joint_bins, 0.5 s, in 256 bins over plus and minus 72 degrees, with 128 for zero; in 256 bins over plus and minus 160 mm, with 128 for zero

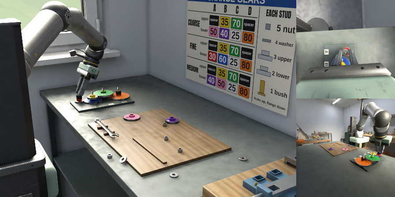R joints 43 60 -1 58 17 82 38, 526 -372 61, -4 44 -90, 100 6 -2, 22. Torso joints 513. Base. Camera -875 54 506, 84 -45 -32, -48 -88 -1

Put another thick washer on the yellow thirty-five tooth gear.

128 127 128 128 128 128 128 77 128 128 128 128
